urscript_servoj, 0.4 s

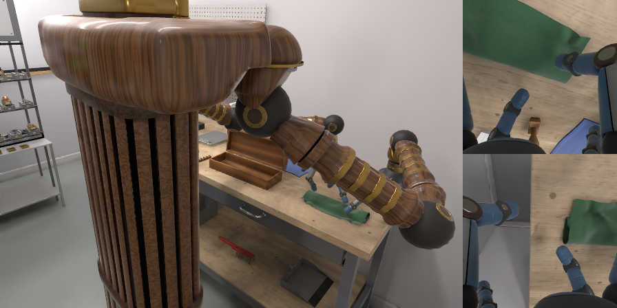R joints 66 60 -85 102 61 -100 -22, 649 -392 86, 0 0 -100, 59 81 0, 84, tips 0 -52 179, 146 0 158, 0 52 179, -146 0 158. L joints 7 60 -75 80 57 -98 47, 671 -122 72, 0 0 -100, -94 35 0, 60, tips 0 41 176, 139 0 163, 0 -38 175, -143 0 160. Torso joints 464. Base. Camera -436 -684 724, 64 66 -40, 73 -69 3
servoj([1.1451, 1.0403, -1.4806, 1.7777, 1.0596, -1.7513, -0.3783]) # right
rq_move(145) # right
set_thumb([0.000, -0.052, 0.179]) # right
set_index([0.146, 0.000, 0.158]) # right
set_middle([0.000, 0.052, 0.179]) # right
set_ring([-0.146, 0.000, 0.158]) # right
servoj([0.1140, 1.0395, -1.3063, 1.3995, 0.9917, -1.7073, 0.8185]) # left
rq_move(177) # left
set_thumb([0.000, 0.041, 0.176]) # left
set_index([0.139, 0.000, 0.163]) # left
set_middle([0.000, -0.038, 0.175]) # left
set_ring([-0.143, 0.000, 0.160]) # left
set_torso([0.464])
set_base([0.000, 0.000, 0.0000])

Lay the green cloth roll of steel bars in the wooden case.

servoj([1.0709, 0.9850, -1.4368, 1.7625, 1.0005, -1.7811, -0.0756]) # right
set_index([0.145, 0.000, 0.158]) # right
set_middle([0.000, 0.052, 0.178]) # right
servoj([0.1634, 0.9656, -1.2481, 1.4693, 0.9175, -1.7731, 1.2129]) # left
rq_move(146) # left
set_thumb([0.000, 0.052, 0.179]) # left
set_index([0.143, 0.000, 0.160]) # left
set_middle([0.000, -0.052, 0.179]) # left
set_ring([-0.147, 0.000, 0.157]) # left
set_base([0.000, 0.000, -0.0002])
